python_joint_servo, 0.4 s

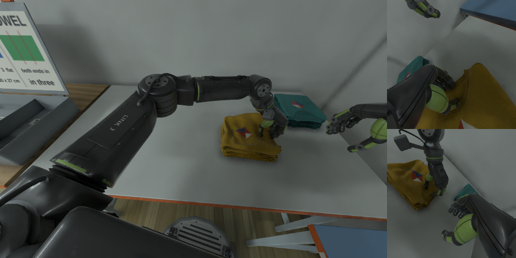R joints 99 80 -71 119 -87 78 -161, 413 -308 188, -1 0 -100, 92 39 -1, 44, tips 15 17 125, 21 76 125, 4 77 125, -12 76 121, -28 79 109. L joints 94 -2 -96 62 110 -51 -22, 503 -176 61, 0 -1 -100, -16 99 -1, 27, tips 15 -26 124, 21 -68 125, 4 -68 125, -12 -68 122, -27 -70 110. Torso joints 291. Base. Camera 97 19 459, 66 18 -73, 27 -96 0
right.servo_j([1.726, 1.389, -1.248, 2.078, -1.511, 1.364, -2.814])
right.gripper.move(0.044)
right.move_thumb(0.015, 0.017, 0.125)
right.move_index(0.021, 0.076, 0.125)
right.move_middle(0.004, 0.077, 0.125)
right.move_ring(-0.012, 0.076, 0.121)
right.move_little(-0.028, 0.079, 0.109)
left.servo_j([1.647, -0.041, -1.676, 1.082, 1.926, -0.893, -0.386])
left.gripper.move(0.027)
left.move_thumb(0.015, -0.026, 0.124)
left.move_index(0.021, -0.068, 0.125)
left.move_middle(0.004, -0.068, 0.125)
left.move_ring(-0.012, -0.068, 0.122)
left.move_little(-0.027, -0.070, 0.110)
torso.move(0.291)
base.move(0.000, 0.000, 0.000)

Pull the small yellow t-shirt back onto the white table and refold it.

right.servo_j([1.724, 1.389, -1.249, 2.075, -1.512, 1.362, -2.816])
right.move_thumb(0.015, 0.018, 0.125)
right.move_index(0.021, 0.077, 0.125)
right.move_middle(0.004, 0.076, 0.125)
right.move_ring(-0.012, 0.077, 0.121)
left.servo_j([1.640, -0.041, -1.678, 1.080, 1.925, -0.890, -0.389])
left.gripper.move(0.018)
left.move_thumb(0.015, -0.031, 0.124)
left.move_index(0.021, -0.064, 0.125)
left.move_middle(0.004, -0.063, 0.125)
left.move_ring(-0.012, -0.063, 0.122)
left.move_little(-0.027, -0.065, 0.110)
